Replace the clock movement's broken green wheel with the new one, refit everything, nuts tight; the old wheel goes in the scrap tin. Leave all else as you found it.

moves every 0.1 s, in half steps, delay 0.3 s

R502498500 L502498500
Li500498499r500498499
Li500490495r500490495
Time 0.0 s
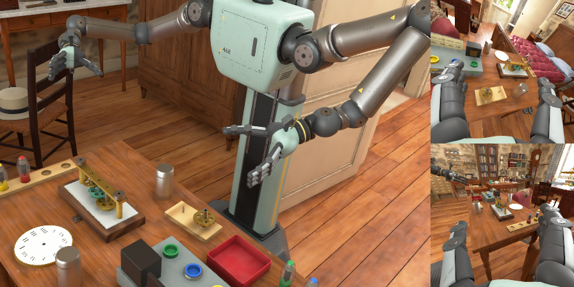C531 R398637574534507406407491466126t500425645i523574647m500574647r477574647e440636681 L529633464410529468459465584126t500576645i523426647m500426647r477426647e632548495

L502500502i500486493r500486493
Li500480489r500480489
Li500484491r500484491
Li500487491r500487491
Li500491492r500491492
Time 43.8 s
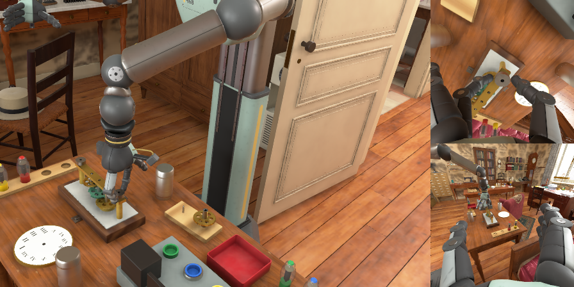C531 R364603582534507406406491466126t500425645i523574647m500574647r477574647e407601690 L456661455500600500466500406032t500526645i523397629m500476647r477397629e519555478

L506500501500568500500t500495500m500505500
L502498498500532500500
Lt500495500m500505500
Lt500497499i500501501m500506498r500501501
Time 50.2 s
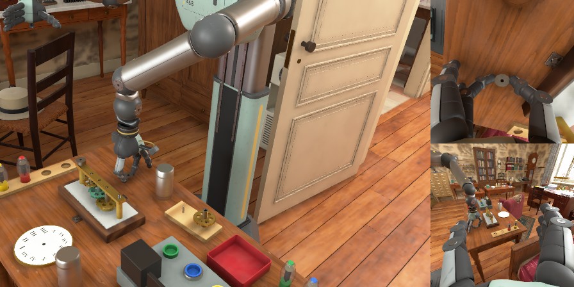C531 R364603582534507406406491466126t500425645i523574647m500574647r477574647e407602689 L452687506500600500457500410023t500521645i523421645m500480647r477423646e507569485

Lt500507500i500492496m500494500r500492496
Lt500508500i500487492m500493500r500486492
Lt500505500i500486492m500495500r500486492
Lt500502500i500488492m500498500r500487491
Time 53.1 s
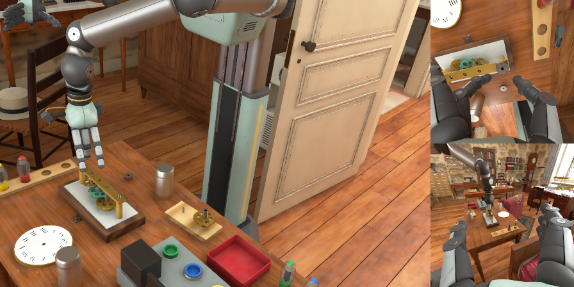C531 R364603582534507406406491466126t500425645i523574647m500574647r477574647e407602689 L425654488500600500458500591038t500529645i523397629m500473647r477398629e493549495

hold
hold
hold
hold
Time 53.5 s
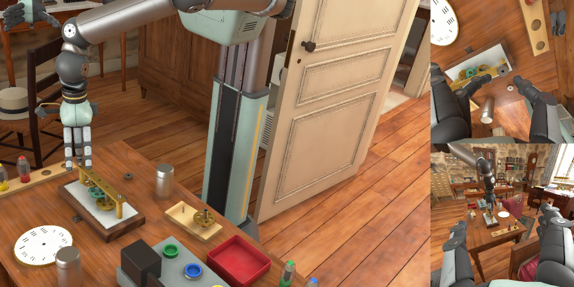C531 R364603582534507406406491466126t500425645i523574647m500574647r477574647e407602689 L423653487500600500474500596038t500529645i523397629m500473647r477398629e491547497

L504514503500514500500t500499500m500501500
L503528505500530500500t500495499m500507498r500501501
L506532503500532500500t500499500m500501500r500499500
L504528503500528500500t500494499m500509498r500501501
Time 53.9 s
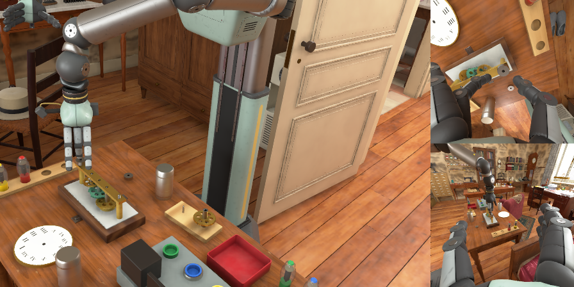C531 R364603582534507406406491466126t500425645i523574647m500574647r477574647e407602689 L424653487500600500475500597038t500529645i523397629m500473647r477398629e491547497

L504524503500518500500t500501500m500498501r500500499
L504518501
L504510499r500498498
L504502501500500502500r500496496
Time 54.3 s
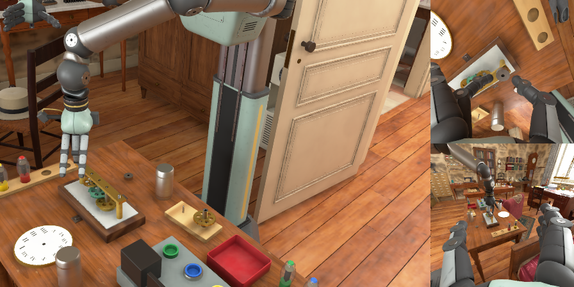C531 R364603582534507406406491466126t500425645i523574647m500574647r477574647e407602689 L424659487501600500495500600032t500526645i523397629m500476646r477397629e490549498

Lr500496496
Lt500499500m500502500r500497497
L502498500t500496500m500505500
Lt500492500
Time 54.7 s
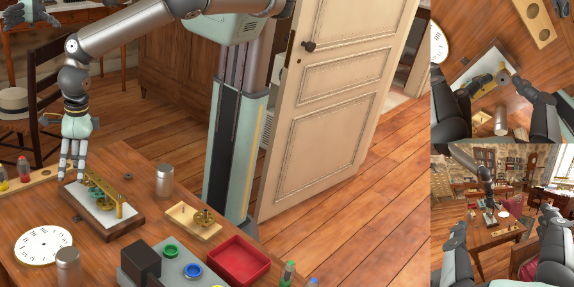C531 R364603582534507406406491466126t500425645i523574647m500574647r477574647e407602689 L424662487500600500498500600034t500527644i523397629m500475646r477401632e489551498

Lt500496500m500505500
Lt500496500m500505500
Lt500501500m500501500
Lt500490497i500501501m500516494r500498498
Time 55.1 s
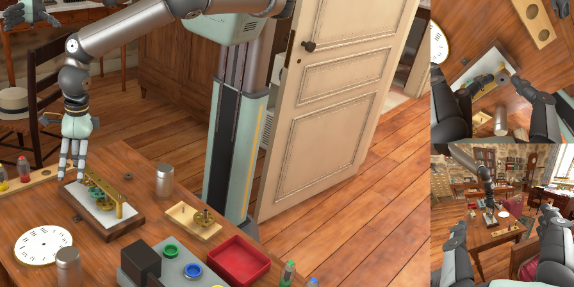C531 R364603582534507406406491466126t500425645i523574647m500574647r477574647e407602689 L424662487500600500498500600026t500523644i523397629m500479647r477401632e489551498

Lt500479492i500504504m500530485r500501501
Lt500472487i500507506m500540476r500504503
L504498501500492500500i500508506m500539477r500505504
L504498501500478500500t500473487i500507505m500540477r500506504
L502498500500444500500i500506505r500507505
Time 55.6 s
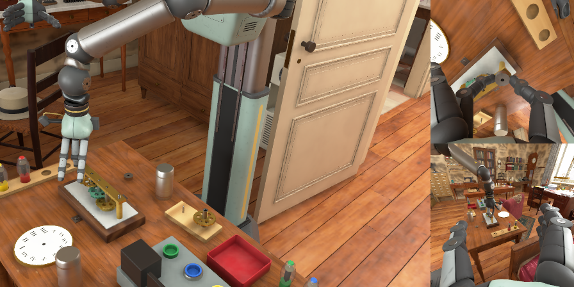C531 R364603582534507406406491466126t500425645i523574647m500574647r477574647e407602689 L424662487500600500498500600021t500521644i523399631m500482646r477403634e489551498

L502496498500410500500i500507504
L502496498500392500500i500507504r500506504
L502496498500392498500i500507504r500504502
L502496498500390498500i500507504r500502501
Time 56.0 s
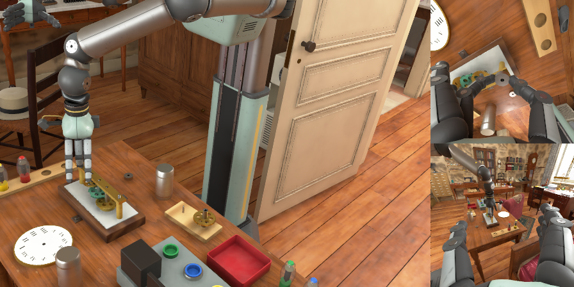C531 R364603582534507406406491466126t500425645i523574647m500574647r477574647e407602690 L424662488500600500459500591020t500520644i523409638m500482646r477410639e490554496

L502496498498390500500i500507504m500539477r500502501
L502496498498390500500r500503502
L502496498500390500500
L502496498500388500500
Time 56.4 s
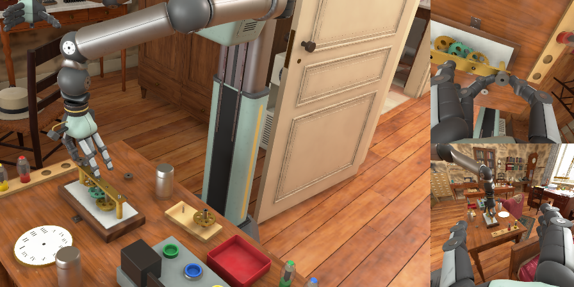C531 R364603582534507406406491466126t500425645i523574647m500574647r477574647e407602690 L424662488500600500410500543020t500520644i523416642m500482646r477414642e491559495

L502496498500390500500i500502500r500501500e497510504
L504496499500390500500e495498503
L504496499500390500500e495498503
L504496499500392500500i500501500r500502501e495502503
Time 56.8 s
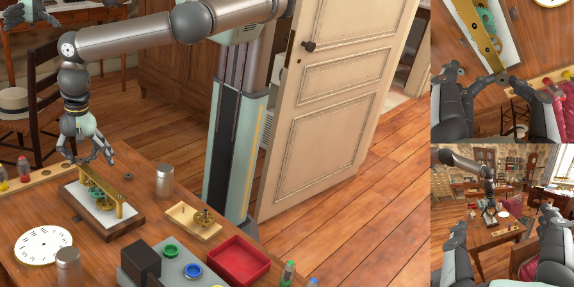C531 R364603582534507406406491466126t500425645i523574647m500574647r477574647e407602690 L424662488500600500411500454020t500520644i523421645m500482646r477417644e493565494

L504496499500390498500e493504507
L504496501500390498500e493500509
L504496501500390500500e495500503
L504498501500390500500e495500505
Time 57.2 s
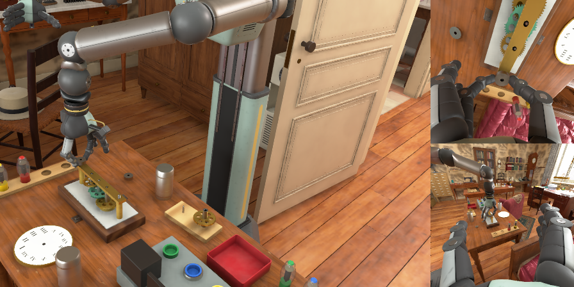C531 R364603582534507406406491466126t500425645i523574647m500574647r477574647e407602690 L424662488500600500473500404020t500520644i523423645m500482646r477419644e493565494

L504496501500390500500e495500505
L504498501500390500500e493500505
L504496503500392500500e495506503
L504496503502390500500e495502503
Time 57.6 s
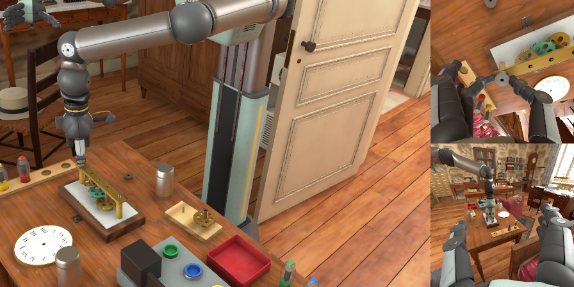C531 R364603582534507406406491466126t500425645i523574647m500574647r477574647e407602690 L424662488500600500553500415020t500520644i523423645m500482646r477420644e493564494

L504498503502390500500e495504503
L504496503500390500500e495502503
L504496503500388498500e493504507
L504498503502390498500e493502507
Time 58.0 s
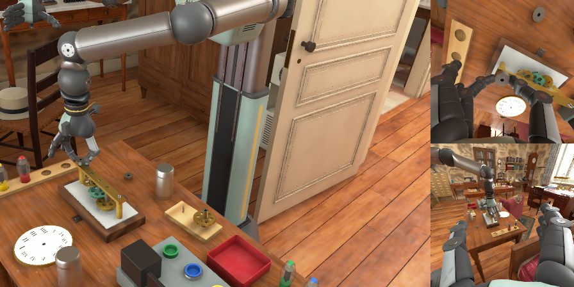C531 R364603582534507406406491466126t500425645i523574647m500574647r477574647e407601689 L424662488500600500595500469020t500520644i523423645m500482646r477420644e493565494

L504496503500390500500
L504496503500390500500
L502496502500398500500t500479491m500531485e499518506
L502498502500430500500t500493497m500512496
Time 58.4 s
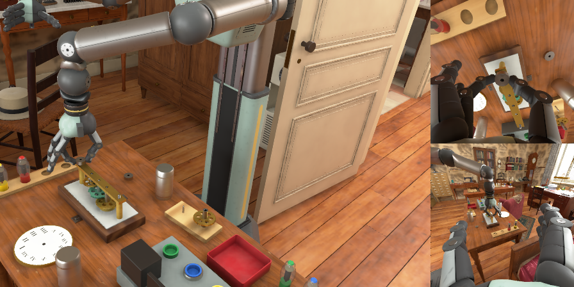C531 R364603582534507406406491466126t500425645i523574647m500574647r477574647e407602690 L424662488500600500582500558020t500520644i523423645m500482646r477420644e493566494

L502496502500470500500t500501500m500500501
L502496502500488500500m500499500
Lt500501500
Lt500501500m500500499
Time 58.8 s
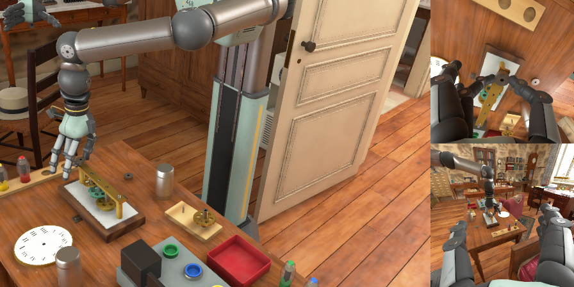C531 R364603582534507406406491466126t500425645i523574647m500574647r477574647e407602690 L424662488500600500543500590022t500520644i523423645m500481646r477420644e494568494

Lt500503500i500497499m500499499r500497499
Lm500498499
Lr500498499
Lt500501500m500499500
Li500488494r500493495
L504498499i500486492r500490493
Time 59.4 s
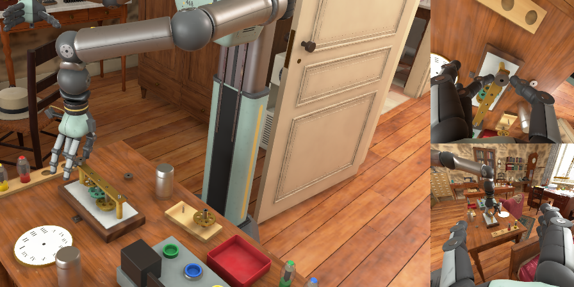C531 R364603582534507406406491466126t500425645i523574647m500574647r477574647e407602690 L424662488501600500541500591029t500524644i523420644m500477646r477417643e493569494

Lt500501501i500486492m500499501r500488492
L506498499i500488491r500487491
Li500490492r500489492
Li500495496
Li500495495
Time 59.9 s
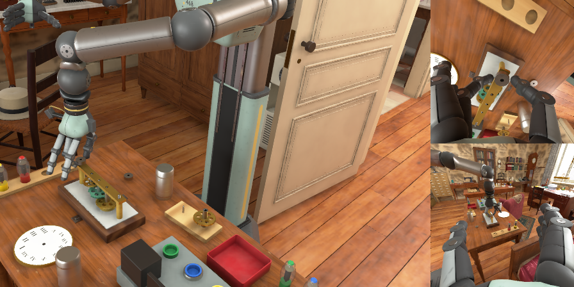C531 R364603582534507406406491466126t500425645i523574647m500574647r477574647e407602690 L424662488501600500541500591030t500524644i523408637m500477646r477409638e494568494

L502500500500524502500i500496496
L502500500500568502500i500497497r500499499
L504498501500598500500e486464510
L504496501500610500500
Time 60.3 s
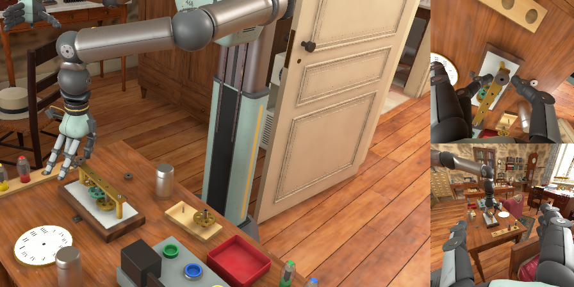C531 R364603582534507406406491466126t500425645i523574647m500574647r477574647e407602689 L424662488501600500541500591032t500525645i523400632m500476647r477399630e494568494

L504496501500610502500r500498498
L504500503500608502500
L504500499500608500500
L504498501500608500500
